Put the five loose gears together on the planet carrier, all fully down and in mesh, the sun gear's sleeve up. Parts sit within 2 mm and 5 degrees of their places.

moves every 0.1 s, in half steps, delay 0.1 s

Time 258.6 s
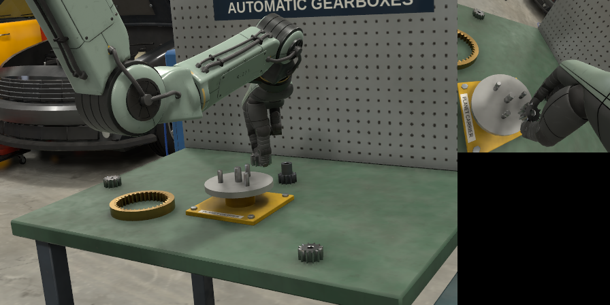C514 R511584575500600499481501598018t519531648i521581650m508554576r487552568e464535484

R473498547501468502500
R484508530501474502500
R492514514500482500500
hold
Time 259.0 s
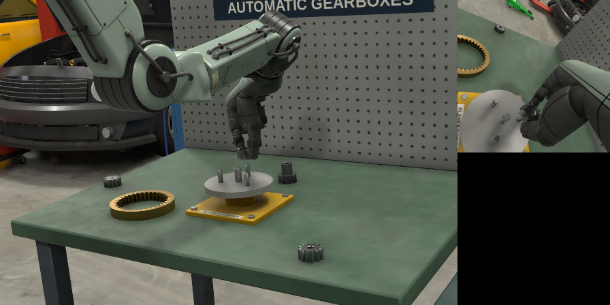C514 R505585586500600499456501590018t519531648i521581650m508554576r487552568e470530495

hold
R499500498503500501500
hold
hold
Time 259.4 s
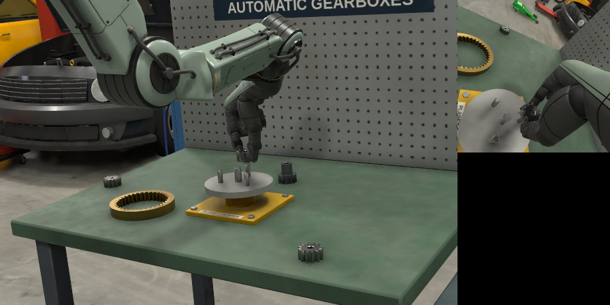C514 R505585586500600500454500589018t519531648i521581650m508554576r487552568e470530495

R501504497500506500500
R501508497500508500500
R499512498500506500500
R500516500
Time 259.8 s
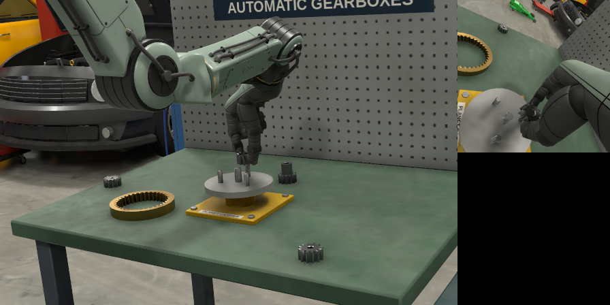C514 R505587586500600500457500590018t519531648i521581650m508554576r487552568e469530494

R500524500
R500526500
R500522500
R499514498499500498500t503517496
